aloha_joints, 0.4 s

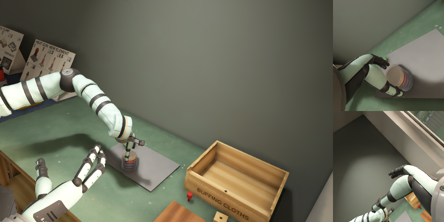R joints 27 63 37 128 -86 44 -114, 439 -258 407, 9 98 15, 96 -12 25, 81, tips 13 -10 103, 18 89 104, 3 90 105. L joints 117 45 -99 86 120 -119 170, 615 160 79, 0 0 -100, -39 -92 0, 72, tips 13 3 105, 18 -81 105, 3 -82 105. Torso joints 134. Base. Camera 481 -625 693, 29 84 -46, 96 -27 10
[2.047, 0.781, -1.726, 1.493, 2.099, -2.074, 2.970, 0.90, 0.013, 0.003, 0.105, 0.018, -0.081, 0.105, 0.003, -0.082, 0.105, 0.480, 1.102, 0.639, 2.232, -1.508, 0.764, -1.994, 1.00, 0.013, -0.010, 0.103, 0.018, 0.089, 0.104, 0.003, 0.090, 0.105, 0.134, 0.000, 0.000, 0.000]

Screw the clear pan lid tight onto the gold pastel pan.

[2.182, 0.698, -1.941, 1.394, 2.272, -1.984, 3.022, 0.90, 0.013, 0.003, 0.105, 0.018, -0.082, 0.105, 0.003, -0.081, 0.105, 0.484, 1.108, 0.641, 2.232, -1.510, 0.764, -1.986, 1.00, 0.013, -0.010, 0.103, 0.018, 0.089, 0.104, 0.003, 0.090, 0.105, 0.132, 0.000, 0.000, 0.000]
